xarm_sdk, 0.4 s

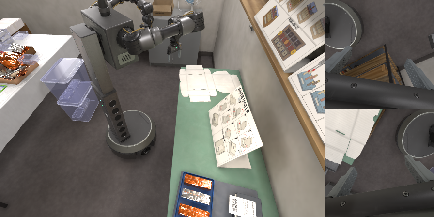R 465 -169 188, 0 0 -100, -100 0 0, 100. L 466 170 188, 0 0 -100, 100 1 0, 110. Base. Camera -374 -1077 978, 40 52 -75, 78 -63 -2
right.set_servo_cartesian([465.0, -169.1, 187.8, 179.8, 0.1, -89.8])
right.set_gripper_position(773)
left.set_servo_cartesian([465.5, 170.4, 188.3, -180.0, 0.0, 90.5])
left.set_gripper_position(850)
base.move(0.0, 0.0, 0.0)

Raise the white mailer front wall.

right.set_servo_cartesian([465.3, -170.0, 187.6, 179.8, 0.1, -89.8])
left.set_servo_cartesian([465.7, 170.1, 188.2, -180.0, 0.0, 90.5])
base.move(49.0, -6.0, -14.5)
